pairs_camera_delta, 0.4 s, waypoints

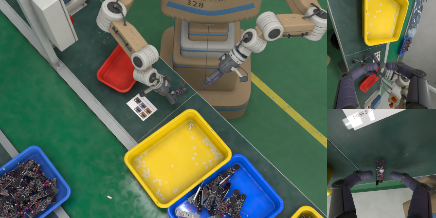R 35 -69 1810, 42 23 88, -37 -84 40, 36, tips 0 -27 130, 0 26 131. L 150 -84 1621, -64 61 46, -44 20 -88, 16, tips 0 17 130, 0 -16 130. Camera 2387, -4 -41 -91

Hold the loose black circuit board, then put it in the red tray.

R: position x=-10 y=+8 z=+4 rotation rx=+4.3 ry=+10.5 rz=-4.6 grip=+1 thumb thumb_x=+0 thumb_y=+0 thumb_z=+0 index index_x=+0 index_y=+1 index_z=+0 | L: position x=+0 y=+0 z=+0 grip=+1 thumb thumb_x=+0 thumb_y=+0 thumb_z=+0 index index_x=+0 index_y=+0 index_z=+0
